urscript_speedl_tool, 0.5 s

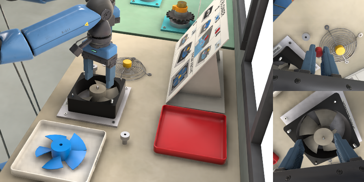R -73 644 956, 0 100 -1, -85 1 53, 68. L -73 626 1159, 0 100 0, 86 0 51, 17. Base. Camera 746, 4 58 81, 100 -6 0

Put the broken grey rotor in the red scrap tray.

speedl(in_tool([-0.010, 0.017, 0.079, 0.00, -0.01, 0.11]), a=5) # right
rq_move(72) # right
speedl(in_tool([0.002, 0.000, 0.000, 0.00, 0.00, 0.00]), a=5) # left
rq_move(255) # left
set_base([0.000, 0.000, 0.000])
